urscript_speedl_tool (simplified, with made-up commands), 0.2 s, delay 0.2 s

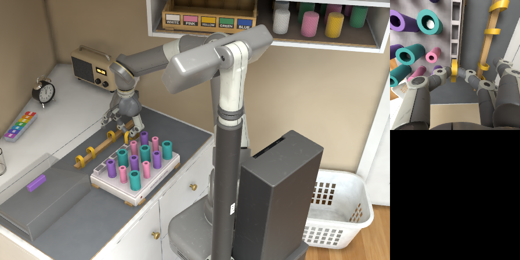R -243 1053 1312, -5 100 4, -84 -6 54, 9, tips 0 -19 175, 30 94 176, 0 13 178, -30 94 176. Base. Camera 1986, 1 62 78, 100 -1 0

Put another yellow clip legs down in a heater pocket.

speedl(in_tool([-0.005, 0.006, 0.006, 0.12, 0.09, -0.01]), a=5)
rq_move(255)
set_thumb([0.000, 0.000, 0.000])
set_index([0.000, 0.000, 0.000])
set_middle([0.000, 0.000, 0.000])
set_ring([0.000, 0.000, 0.000])
set_base([0.000, 0.000, 0.00])
